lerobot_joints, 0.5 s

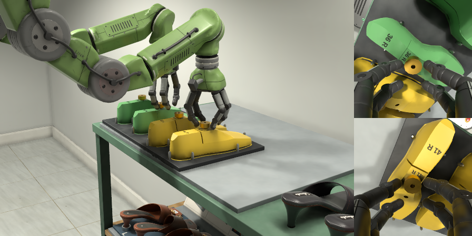R joints -2 20 19 75 124 145 7, 581 -173 106, 5 3 -100, -47 88 0, 32, tips 18 -24 147, 18 24 147, -18 23 146, -18 -23 146. L joints -16 14 44 47 136 129 4, 581 41 108, 4 -6 -100, 84 55 0, 31, tips 19 23 146, 18 -24 147, -18 -23 147, -18 23 146. Torso joints 803. Base. Camera -124 -1114 474, 52 80 -29, 84 -54 0
{"right_j1.pos": -2.0, "right_j2.pos": 20.1, "right_j3.pos": 19.5, "right_j4.pos": 75.1, "right_j5.pos": 124.0, "right_j6.pos": 144.9, "right_j7.pos": 6.9, "right_grip.pos": 25, "right_thumb_x.pos": 18.2, "right_thumb_y.pos": -24.1, "right_thumb_z.pos": 146.6, "right_index_x.pos": 18.4, "right_index_y.pos": 23.8, "right_index_z.pos": 146.8, "right_middle_x.pos": -18.4, "right_middle_y.pos": 22.7, "right_middle_z.pos": 146.2, "right_ring_x.pos": -18.4, "right_ring_y.pos": -23.2, "right_ring_z.pos": 146.3, "left_j1.pos": -16.1, "left_j2.pos": 14.5, "left_j3.pos": 44.3, "left_j4.pos": 47.4, "left_j5.pos": 136.4, "left_j6.pos": 129.1, "left_j7.pos": 3.7, "left_grip.pos": 24, "left_thumb_x.pos": 18.7, "left_thumb_y.pos": 23.1, "left_thumb_z.pos": 146.3, "left_index_x.pos": 18.4, "left_index_y.pos": -23.6, "left_index_z.pos": 147.0, "left_middle_x.pos": -18.4, "left_middle_y.pos": -22.9, "left_middle_z.pos": 146.7, "left_ring_x.pos": -18.4, "left_ring_y.pos": 23.2, "left_ring_z.pos": 146.2, "t1.pos": 802.9, "forward.pos": 0.0, "left.pos": 0.0, "turn_left.pos": 0.0}

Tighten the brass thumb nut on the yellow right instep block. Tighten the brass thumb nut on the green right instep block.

{"right_j1.pos": -2.0, "right_j2.pos": 14.0, "right_j3.pos": 33.1, "right_j4.pos": 65.0, "right_j5.pos": 124.5, "right_j6.pos": 147.3, "right_j7.pos": -62.8, "right_grip.pos": 25, "right_thumb_x.pos": 18.2, "right_thumb_y.pos": -24.7, "right_thumb_z.pos": 146.6, "right_index_x.pos": 18.4, "right_index_y.pos": 23.5, "right_index_z.pos": 146.8, "right_middle_x.pos": -18.4, "right_middle_y.pos": 23.0, "right_middle_z.pos": 146.3, "right_ring_x.pos": -18.4, "right_ring_y.pos": -22.9, "right_ring_z.pos": 146.4, "left_j1.pos": -16.1, "left_j2.pos": 17.7, "left_j3.pos": 35.1, "left_j4.pos": 55.9, "left_j5.pos": 129.2, "left_j6.pos": 132.8, "left_j7.pos": 69.1, "left_grip.pos": 24, "left_thumb_x.pos": 18.7, "left_thumb_y.pos": 23.2, "left_thumb_z.pos": 146.2, "left_index_x.pos": 18.4, "left_index_y.pos": -23.7, "left_index_z.pos": 146.9, "left_middle_x.pos": -18.4, "left_middle_y.pos": -23.2, "left_middle_z.pos": 146.8, "left_ring_x.pos": -18.4, "left_ring_y.pos": 22.6, "left_ring_z.pos": 146.6, "t1.pos": 802.9, "forward.pos": 0.1, "left.pos": 0.0, "turn_left.pos": 0.0}
